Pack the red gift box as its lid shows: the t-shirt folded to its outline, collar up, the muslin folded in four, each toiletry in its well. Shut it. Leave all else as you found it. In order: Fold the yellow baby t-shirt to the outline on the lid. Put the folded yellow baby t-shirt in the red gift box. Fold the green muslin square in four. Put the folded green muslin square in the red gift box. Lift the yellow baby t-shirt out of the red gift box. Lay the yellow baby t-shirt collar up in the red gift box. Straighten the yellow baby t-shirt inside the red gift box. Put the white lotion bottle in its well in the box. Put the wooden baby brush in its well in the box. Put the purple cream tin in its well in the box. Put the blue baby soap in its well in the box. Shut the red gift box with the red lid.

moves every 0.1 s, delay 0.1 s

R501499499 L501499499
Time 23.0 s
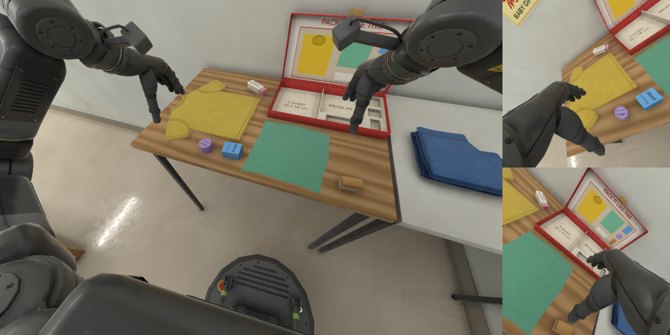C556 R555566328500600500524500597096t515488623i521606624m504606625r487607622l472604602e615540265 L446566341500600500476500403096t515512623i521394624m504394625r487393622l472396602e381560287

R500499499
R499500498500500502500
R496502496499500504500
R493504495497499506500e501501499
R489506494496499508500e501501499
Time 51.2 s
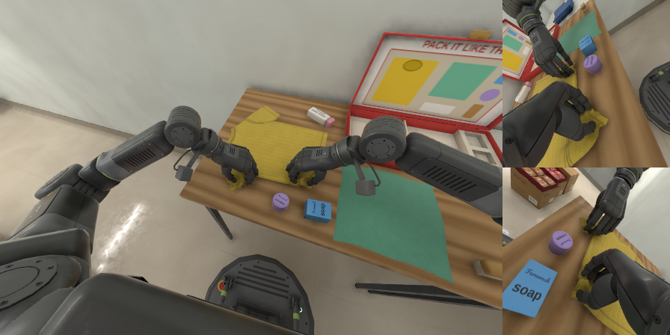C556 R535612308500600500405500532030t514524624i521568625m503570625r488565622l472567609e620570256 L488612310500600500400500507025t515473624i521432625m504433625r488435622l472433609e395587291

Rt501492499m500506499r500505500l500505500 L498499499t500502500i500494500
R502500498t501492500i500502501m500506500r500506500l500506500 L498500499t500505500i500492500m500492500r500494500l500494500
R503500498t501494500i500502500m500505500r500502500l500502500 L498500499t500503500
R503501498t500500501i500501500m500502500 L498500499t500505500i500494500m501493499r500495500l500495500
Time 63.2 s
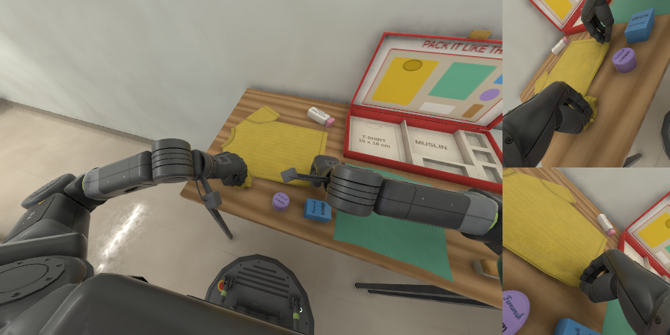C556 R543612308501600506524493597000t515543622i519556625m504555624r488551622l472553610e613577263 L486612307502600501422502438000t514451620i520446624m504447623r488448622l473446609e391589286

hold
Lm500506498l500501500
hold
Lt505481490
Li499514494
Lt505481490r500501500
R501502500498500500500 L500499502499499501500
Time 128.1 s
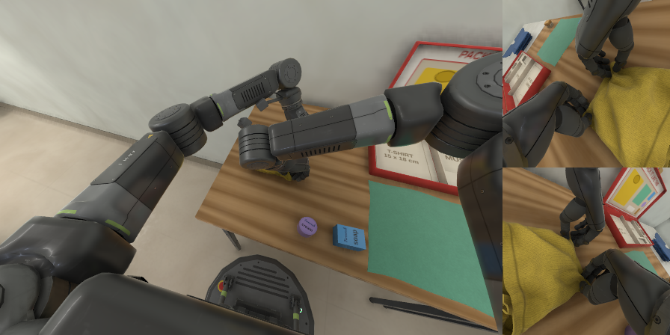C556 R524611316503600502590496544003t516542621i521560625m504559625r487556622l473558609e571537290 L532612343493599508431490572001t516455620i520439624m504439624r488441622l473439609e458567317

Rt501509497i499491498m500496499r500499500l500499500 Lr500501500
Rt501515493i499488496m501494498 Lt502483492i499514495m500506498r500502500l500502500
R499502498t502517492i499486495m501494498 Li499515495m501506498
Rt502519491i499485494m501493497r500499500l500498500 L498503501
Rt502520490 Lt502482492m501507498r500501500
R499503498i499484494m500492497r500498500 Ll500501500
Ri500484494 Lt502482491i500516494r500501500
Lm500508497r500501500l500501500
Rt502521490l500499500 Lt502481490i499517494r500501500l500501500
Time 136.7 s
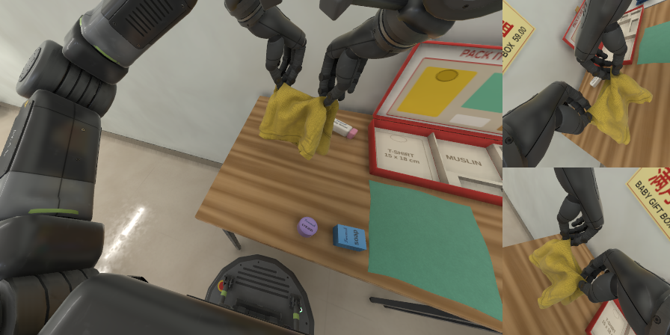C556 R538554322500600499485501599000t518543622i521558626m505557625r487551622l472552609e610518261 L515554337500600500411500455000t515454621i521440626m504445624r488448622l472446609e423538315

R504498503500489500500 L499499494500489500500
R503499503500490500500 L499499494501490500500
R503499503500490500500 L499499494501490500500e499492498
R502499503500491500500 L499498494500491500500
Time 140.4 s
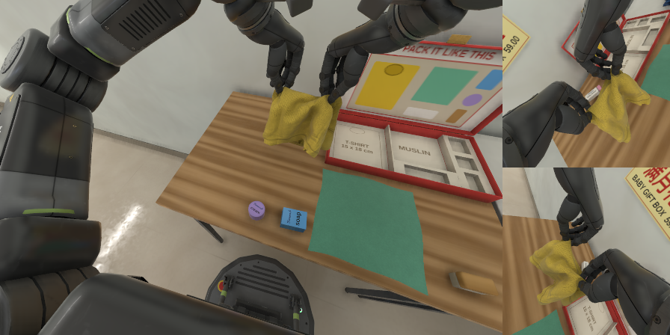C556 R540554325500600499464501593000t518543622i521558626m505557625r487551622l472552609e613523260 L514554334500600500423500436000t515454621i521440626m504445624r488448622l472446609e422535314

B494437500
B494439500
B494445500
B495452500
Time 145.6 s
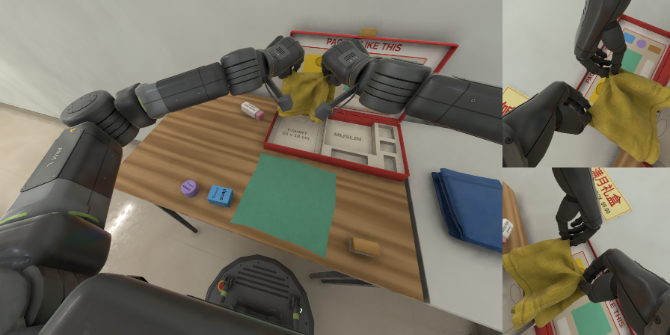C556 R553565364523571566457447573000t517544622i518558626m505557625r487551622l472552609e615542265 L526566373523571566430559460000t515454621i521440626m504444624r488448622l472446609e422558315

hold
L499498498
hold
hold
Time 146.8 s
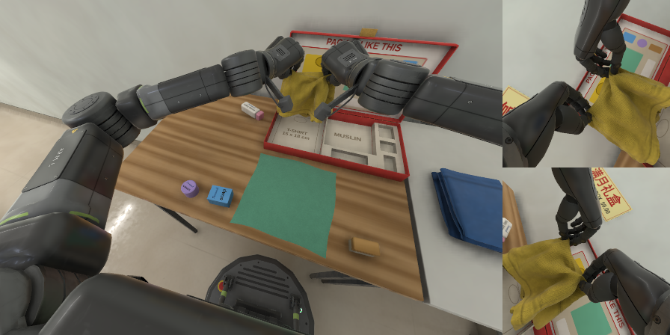C556 R553565364523571566457446572000t517544622i518558626m505557625r487551622l472552609e615543265 L526566373523571567431560460000t515454621i520440626m504445624r488448622l472446609e422559315

hold
hold
hold
hold
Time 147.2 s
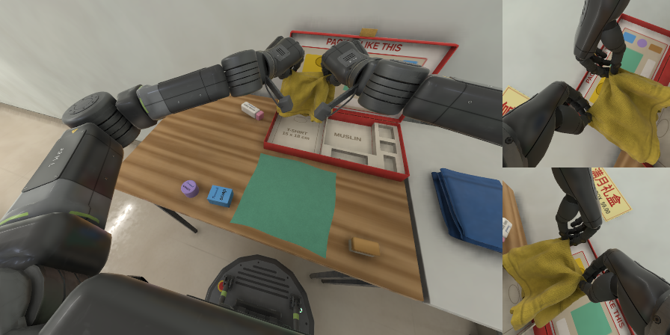C556 R553565364523571566457446572000t517544622i518558626m505557625r487551622l472552609e615543265 L526566373523571567431560460000t515454621i520440626m504445624r488448622l472446609e422559315

hold
hold
hold
hold
R500499499 L500499500
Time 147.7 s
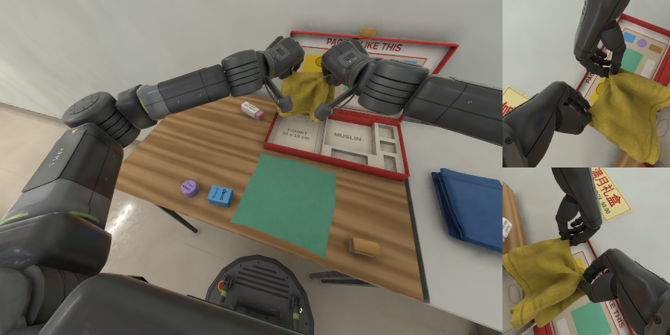C556 R553565364523571566457446572000t516544622i518558626m505557625r487551622l472552609e615543265 L526566373523571567431560460000t515454621i520440626m504445624r488448622l472446609e422559315

R500500501 L500500502501500499500
R501501503501501500500 L501501503
R501502504 L501502504
R501502504501500500500e498499502 L501501504501500500500
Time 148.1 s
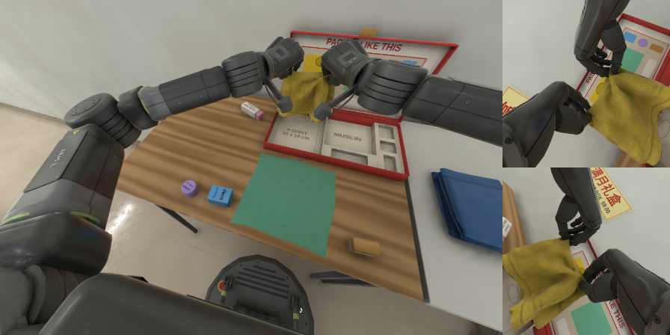C556 R553566365523571567457446572000t516544622i518558626m505557625r487551622l472552609e615543265 L527566374523570567431561461000t515454621i520440626m504445624r488448622l472446609e422560315

R501501504e498499502 L501501504
R501501504501500499500 L501501504
R502502504 L501502504501500500500
R502502504501500500500 L501502504
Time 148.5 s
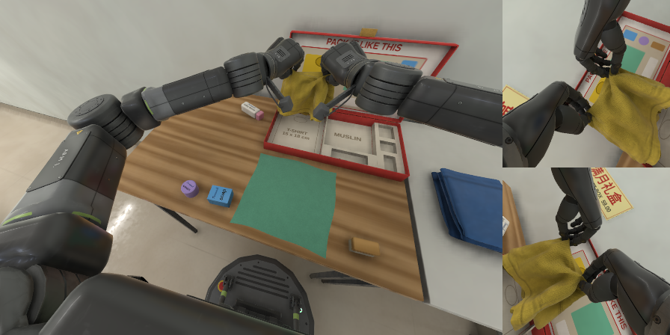C556 R554567367524570567457446572000t516544622i518558626m505557625r487551622l472552609e614544266 L527567376523570568431561461000t515454621i520440626m504445624r488448622l472446609e423560316

R502501504 L501501504501499499500
R501501504501500500500 L501501504e502500501
R501502504 L501502504501500499500
R501503504501500499500 L501502504
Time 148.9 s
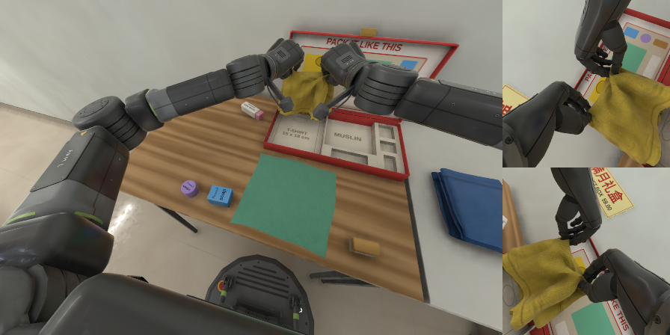C556 R554568369524569568457445571000t516544622i518558626m505557625r487551622l472552609e613545267 L528568378523569569432562461000t515454621i520440626m504445624r488448622l472446609e424561316

R501503504 L501503503501500500500
R501503503501500500500 L500502503
R501503502 L500503503501500500500
R500503501501500500500 L500503502
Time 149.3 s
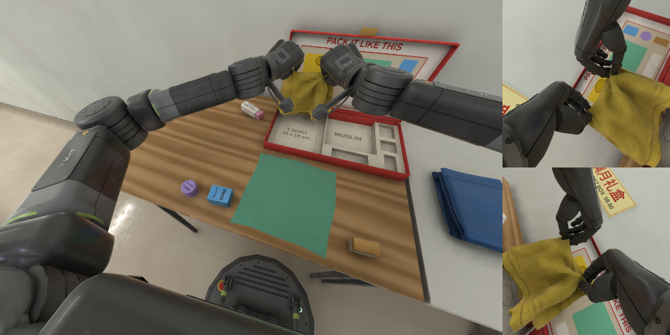C556 R555570371524569569456445571000t516544622i518558626m505557625r487551622l472552609e613546267 L528569380524568569432562462000t515454621i520440626m504445624r488448622l472446609e425562316

R500504501 L500504501
R500504501501500500500 L500504500501500499500
R500504500501500500500 L500505500
R500505499 L500505500
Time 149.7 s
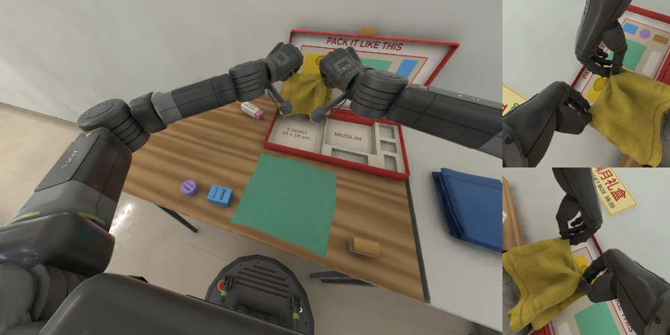C556 R555572372524568569456444570000t516544622i518558626m505557625r487551622l472552609e613548268 L529571381524567570432563463000t515454621i520440626m504445624r488448622l472446609e425563316

R500505499 L500504499
R500505499 L500504499
R500504499 L499505499501500500500
R499504499501500500500 L499505499
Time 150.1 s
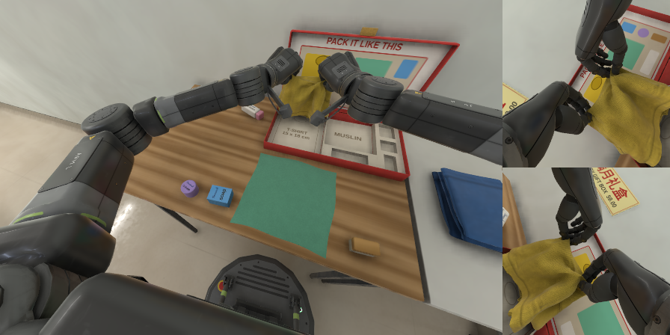C556 R555574372524568570456444570000t516544622i518558626m505557625r487551622l472552609e613550268 L529574381524567570432563463000t515454621i520440626m504445624r488448622l472446609e425565315

R499504499 L499505498
R499505498e499501501 L499504498
R500504497 L499504498
R499504497 L499505498
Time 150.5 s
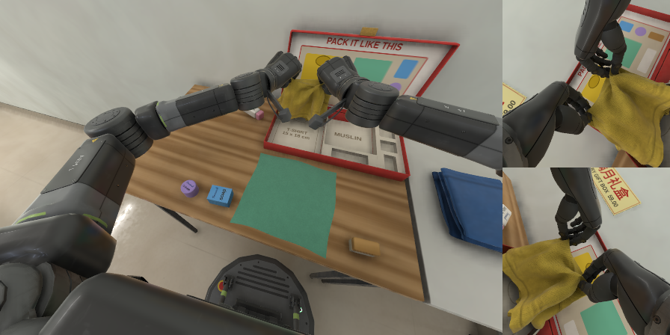C556 R555576372524567570456443570000t516544622i518558626m505557625r487551622l472552609e613552268 L529576381524566571432564463000t515454621i520440626m504445624r488448622l472446609e425567315

R500505497 L499505497
R499505498 L499505498
R499505498 L499504498
R499505498 L499505498
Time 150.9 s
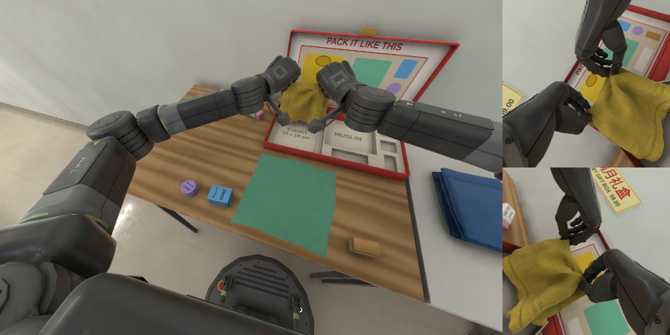C556 R555579371524567570456443570000t516544622i518558626m505557625r487551622l472552609e613553267 L528579380524566571432564463000t515454621i520440626m504445624r488448622l472446609e424569314

R499505497 L499505497
R499504497 L499505497
R499504498 L500504498
R500503499 L500503499
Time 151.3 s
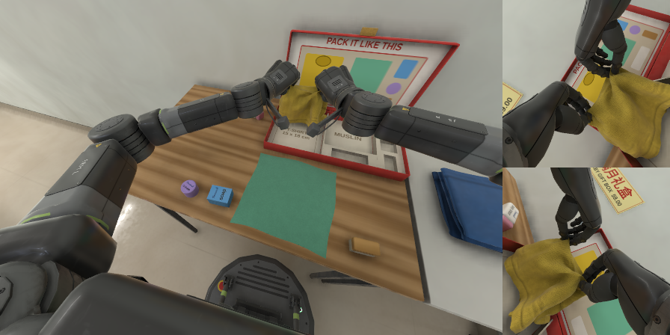C556 R555581370524567570456443570000t516544622i518558626m505557625r487551622l472552609e613554267 L528581380524566571432564464000t515454621i520440626m504445624r488448622l472446609e424571314

R500501499
hold
hold
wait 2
R499499496 L498499495
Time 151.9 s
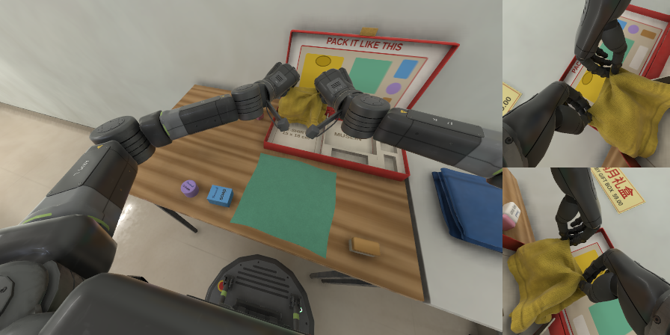C556 R555582370524567570456443570000t516544622i518558626m505557625r487551622l472552609e613555267 L528582380524566571432564463000t515454621i520440626m504445624r488448622l472446609e424572314

R497499492 L497499491
R496499489 L496499489
R497499488 L496499488e495498499
R497500487500500499500 L496500488
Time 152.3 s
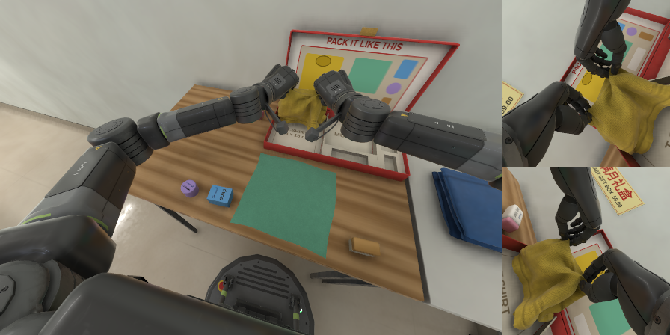C556 R554582367524567570456443570000t516544622i518558626m505557625r487551622l472552609e614556267 L527582376524566571432564463000t515454621i520440626m504445624r488448622l472446609e423573313

R496500487 L496500487
R496500487 L496500487
R495500486e502498498 L496499486
R496500486 L496500486
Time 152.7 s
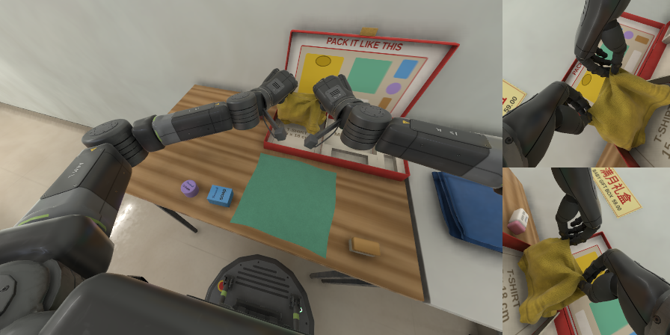C556 R552583362525567570456443570000t516544622i518558626m505557625r487551622l472552609e615556265 L526583371524566571432564463000t515454621i520440626m504445624r488448622l472446609e420573312

R496500486 L495501486499500501500
R496501486 L495502486
R495502486 L496502486
R496503487 L496503486
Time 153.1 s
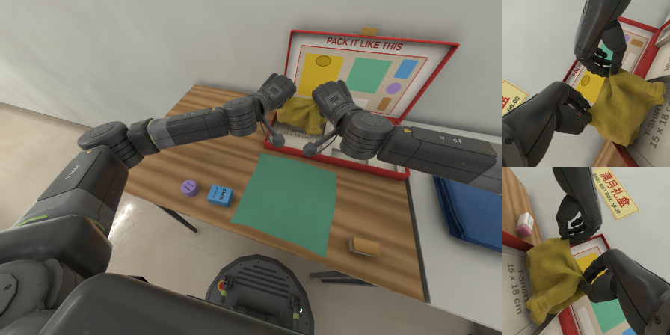C556 R551584357525567570456443570000t516544622i518558626m505557625r487551622l472552609e616556264 L524584366524567570432563463000t515454621i520440626m504445624r488448622l472446609e418573311

R496503488 L496503487
R496503488 L496503488
R496503488 L497503489
R497502489 L497502490
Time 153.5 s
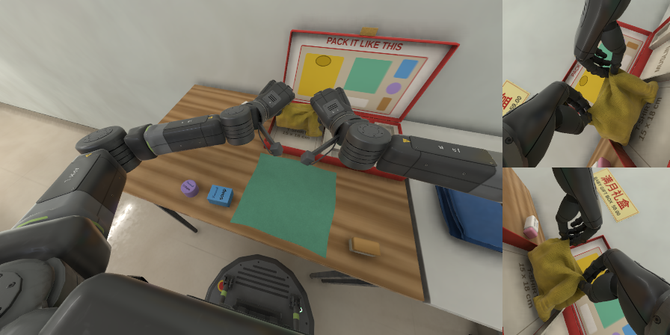C556 R549585352525567570456443570000t516544622i518558626m505557625r487551622l472552609e617558263 L522585361524567570432563463000t515454621i520440626m504445624r488448622l472446609e416576310

R498502491 L497501491
L498500494
hold
R500499499
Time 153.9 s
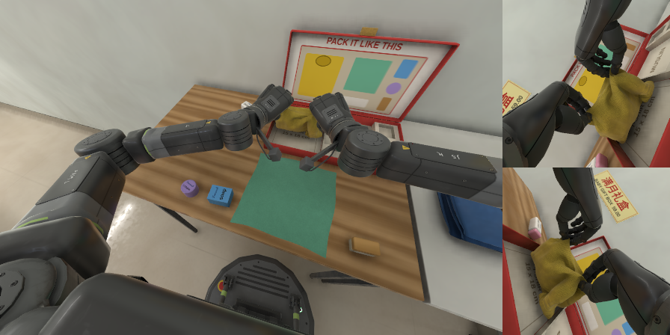C556 R548586349525567570456444570000t516544622i518558626m505557625r487551622l472552609e617559262 L522586358524567570432563463000t515454621i520440626m504445624r488448622l472446609e415577309

hold
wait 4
R499500497 L499501496
R498502494 L498503494
R497504491e500500500 L497504492501500499500
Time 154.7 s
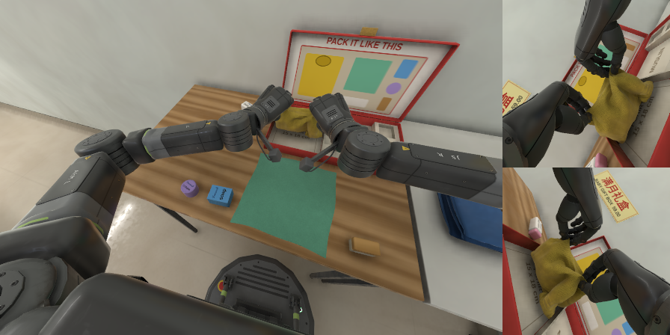C556 R548587349525567570456444570000t516543622i518558626m505557625r487551622l472552609e617559262 L522587358524567570432563463000t515454621i520440626m504445624r488448622l472446609e415577309

R496504490 L497504491e496502497
R496504490 L497505490
R497505490 L497505490
R497506491499500501500 L497507491
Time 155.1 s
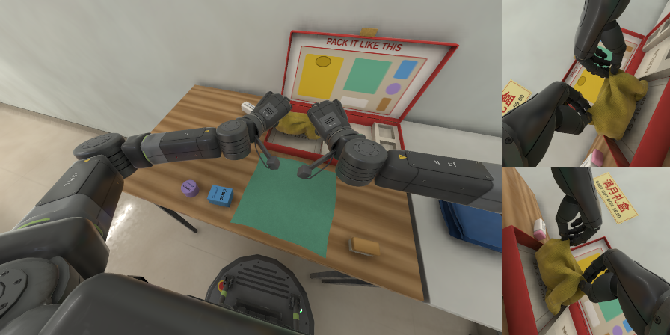C556 R547589345525567570456443570000t516543622i518558626m505557625r487551622l472552609e618560262 L521589354524566571432564464000t515454621i520440626m504445624r488448622l472446609e413578308

R497506491 L497507491499500500500
R497507492499500500500 L497508492
R498508492499500500500 L497508493499500501500
R498508493498500501500 L498507494499500501500
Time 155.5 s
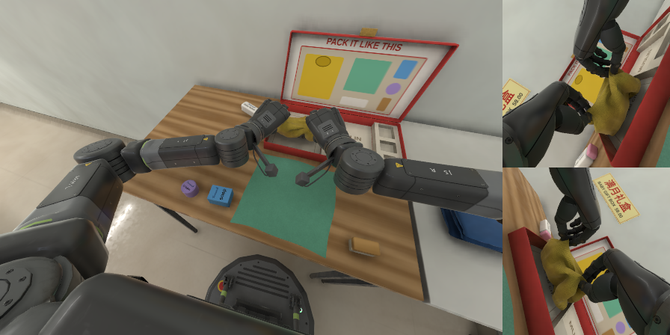C556 R546593342524568569456444570000t516543622i518558626m505557625r487551622l472552609e618563261 L519593351524567570432563463000t515454621i520440626m504445624r488448622l472446609e412581306

R498508494 L498507494
R498507495 L498507494499500500500
R498505495499500500500 L498506495499500500500
R499502496 L499503497499500500500
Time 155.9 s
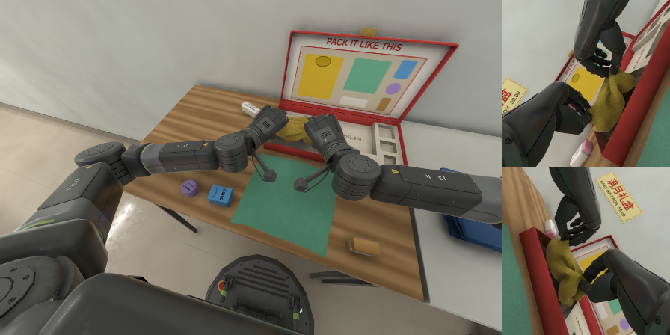C556 R545596340524570568457445571000t516543622i518558626m505557625r487551622l472552609e618564261 L519596349524568569432562462000t515454621i520440626m504445624r488448622l472446609e411583305

R499500498
L500499499
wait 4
R501498500
hold
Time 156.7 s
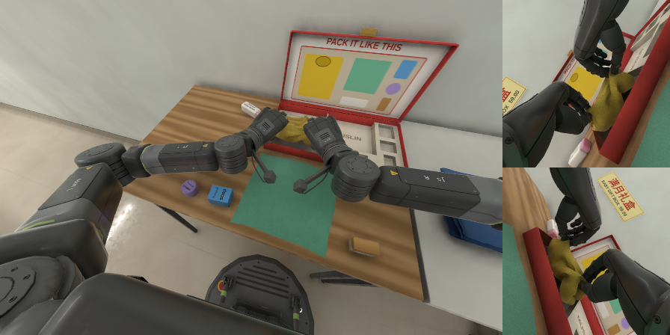C556 R545597339524570567457446572000t516543622i518558626m505557625r487551622l472552609e617565261 L519597349524569568432562461000t515454621i520440626m504445624r488448622l472446609e411583305

hold
hold
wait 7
R500501498499500500500 L500501499499500501500
R500504498498500501500 L500503498498500501500
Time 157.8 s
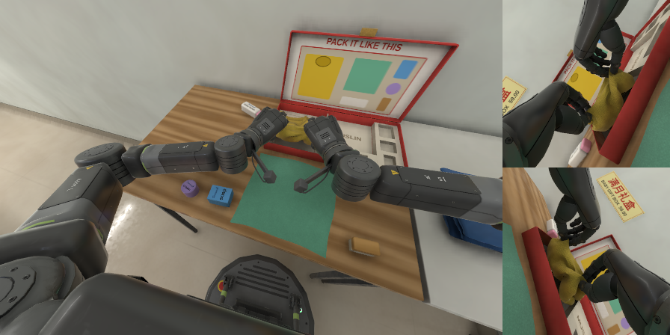C556 R545596340524570567457446572000t516543622i518558626m505557625r487551622l472552609e618565261 L519597349524569568431562461000t515454621i520440626m504445624r488448622l472446609e411583305

R500505498498500501500 L500504498497500501500
R500504498498501501500 L500504498497500501500
R500504498497501501500 L500504498497500502500
R500504498497500501500 L500504498497500502500
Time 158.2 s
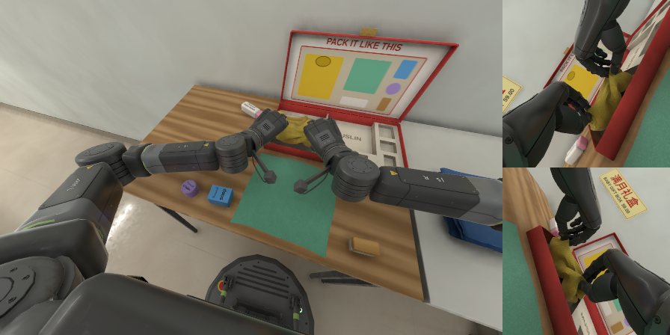C556 R545599339523573565458448574000t516543622i518558626m505557625r487551622l472552609e618565261 L519599348523572565430559459000t515454621i520440626m504445624r488448622l472446609e411583305

R500504498497500501500 L500504498496500501500
R501504498496500501500e501496500 L500504498495500501500
R500504499495500502500e501494501 L500504499495500502500
R501504499495500502500 L500504499495500502500
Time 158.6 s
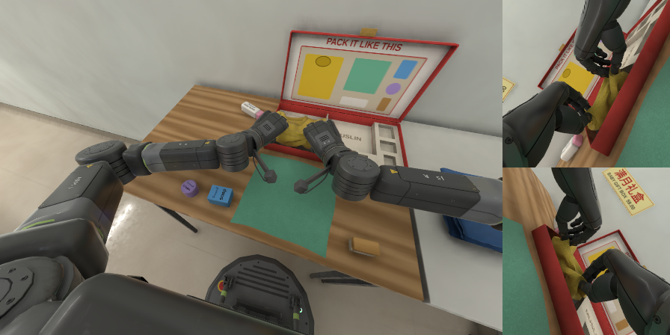C556 R545601338522576561458451577000t516543622i518558626m505557625r487551622l472552609e618565261 L519601348521577561429555456000t515454621i520440626m504445624r488448622l472446609e412582305

R500505499495500502500 L500504499495500502500
R500503499495500501500 L500502499496500501500
R500501499
L500499499
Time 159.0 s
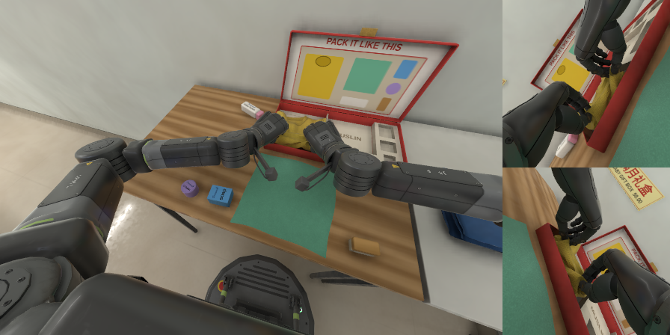C556 R545603338520581555460455580000t516543622i518558626m505557625r487551622l472552609e618563261 L519603347519581556428550452000t515454621i520440626m504445624r488448622l472446609e412581306

R500499499
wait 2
R500498499t502519491i502484494m500493497r500501500l500502500 L500498499t503484492i501516494m500505498r500499500l500498500
R500497499t500505497i502494497m500499498r500506500l499506500 L500497499t502498498i501508497m500499499r500494500l500494500
R500496499t499491501i502502499m499505499r500510500l500511500 L500496499t500512502i501499499m500494500r500493499l500492500
Rt498488503i501504500m500506500r500510500l500509500 Lt499515503i500497500m500493501r500493500
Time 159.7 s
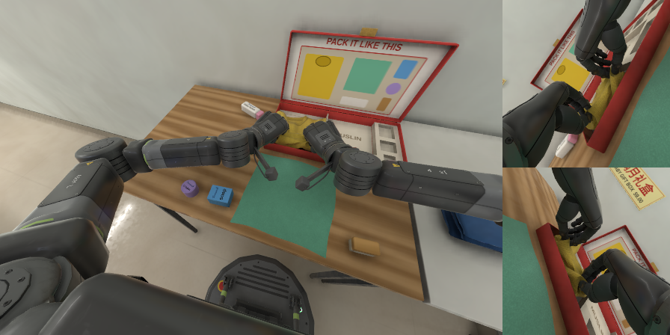C556 R545603338520581555460456580000t517543622i520558626m504557625r487552622l472554609e618563261 L519603347519581556428550452000t516454621i521440626m504444624r488447622l472444609e412581307

R500495499t498487503i501505500m500506501r500507500l500507500 L499495499t499515503m500494501r500493500l500493500
R499492498t499492502m500503501 L499492498t500508502
R499486497t500498500i500501500m500501500l500502500 L499486497t500502501l500497500e501490504
R499482495m500499500 L499483496
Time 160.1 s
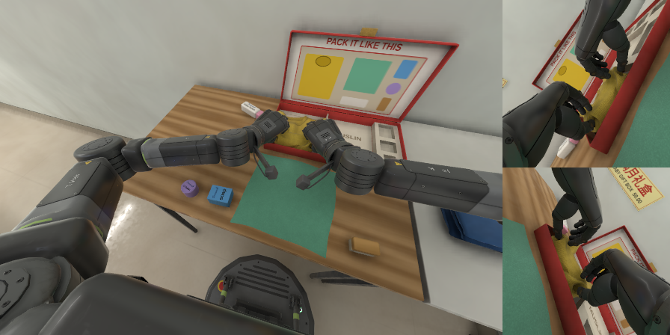C556 R545601338520581555460456580018t515530625i521563625m504563625r487562622l472564609e618562261 L519601347519581556428550452017t515470624i521438626m504437625r488438621l472436609e412580307

R499485496 L499485496
hold
R500498499
L500499500
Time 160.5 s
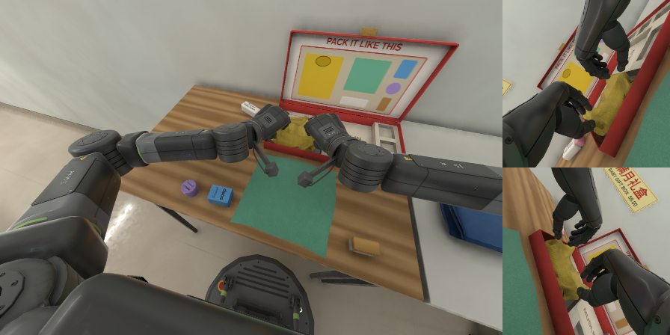C556 R545596337520581555460456580017t515531624i521563625m504563625r487563622l472565609e618559261 L518596346519581556428550452017t515470625i521437626m504437625r488437621l472435609e412576308

hold
R501497498499500501500 L498497499499500501500
R507493494496501502500 L491492498495499502500
R512487490493501504500m500501500r500501500 L484487498492499503500
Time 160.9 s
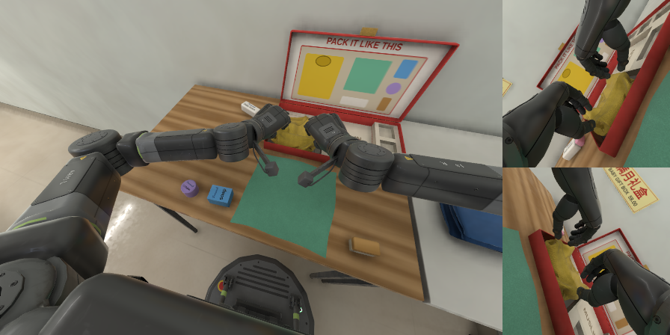C556 R545596337520581555460456580017t515531624i521563625m504563625r487563622l472565609e619559261 L518596346519581555428550452017t515470625i521437626m504437625r488437621l472435609e412576308

R516483487490502505500e513478484 L479482498490499503500
R518482485489502505500 L477481498488499503500
R520480484488502505500 L475480498487499504500
R520480485488502505500t500499500i500501500l500501500 L475480498487499504500i500499500r500499500l500499500
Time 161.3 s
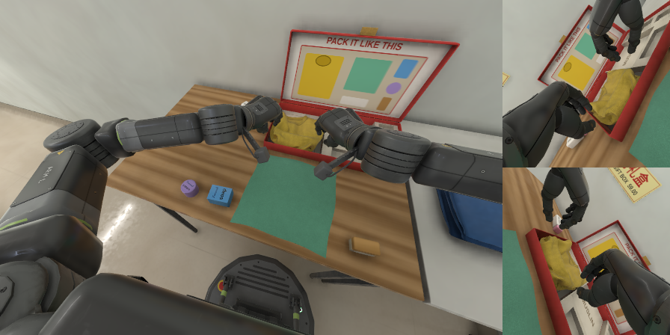C556 R551590332515589544464464586017t515531624i521563625m504563625r487564622l472565609e623552254 L510590345515589544427540445017t515470625i521437626m504437625r488437621l472435609e407568308

R520480485488502505500 L476480498487499504500
R519482486488502505500 L477481498488499504500e488477495
R517484487489502505500 L479483498489499504500
R513487489491502504500 L483486498491499503500
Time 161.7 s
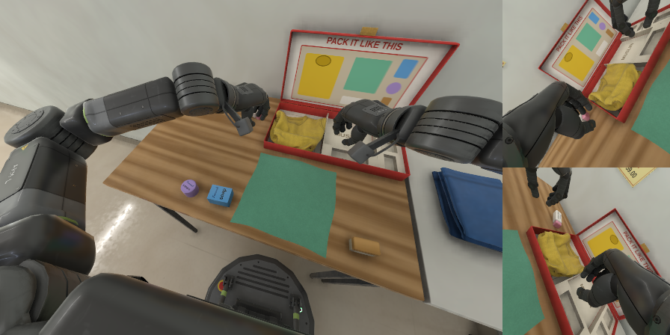C556 R559583325510596528469476592019t515530624i521563625m504563625r487564622l472566609e628545245 L500583344509596528426525438017t515470625i521437626m504437625r488436621l472434609e401558306

R507492493 L490492499494500502500
hold
L499499499500500500500
L500499499
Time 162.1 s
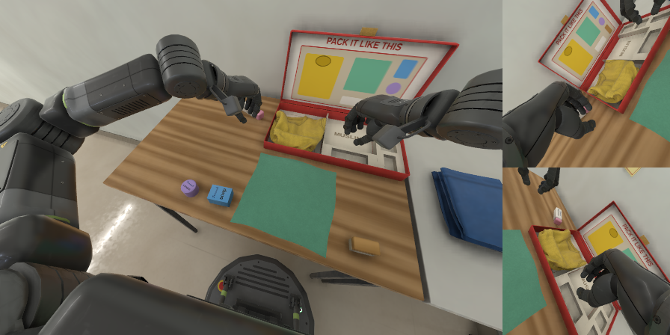C556 R562580322506598520471483594019t515530624i521563625m504563626r487564622l472566609e629543242 L496580344506598519425517436018t515470625i521437626m504437625r488436621l472434609e399555305

Rt500499500i500501500m500501500r500501500l500501500
R499500504500497499500
R498503511500492498500
R497505517501489496500t500498500i500502500m500502500r500502500l500502500
